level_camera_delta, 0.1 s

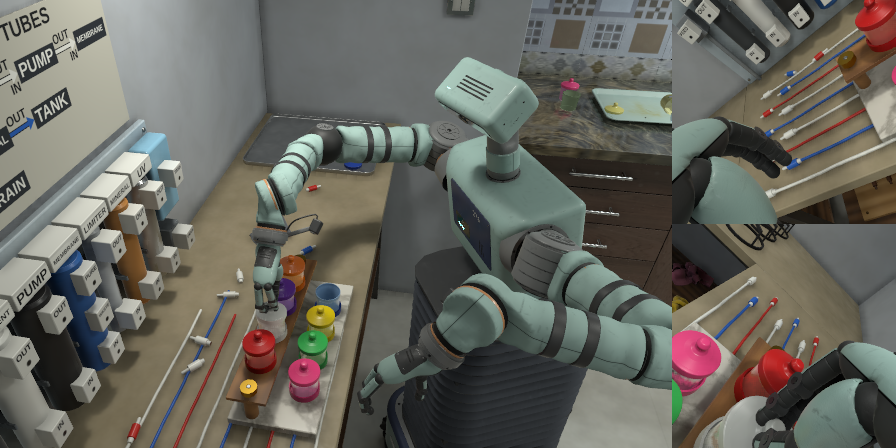R -120 712 723, 3 100 -6, -27 -5 -96, 4, tips 12 26 105, 20 40 105, 5 46 104. L 85 665 481, 0 100 0, 98 0 20, 64, tips 13 -1 105, 20 -77 105, 5 -78 105. Base. Camera 1727, 0 59 81, 100 0 0

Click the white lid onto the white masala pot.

R499511501501500500496t502519493i498494498m500493498 L500500500500500500501t500500500i500500500m500500500 B500500500
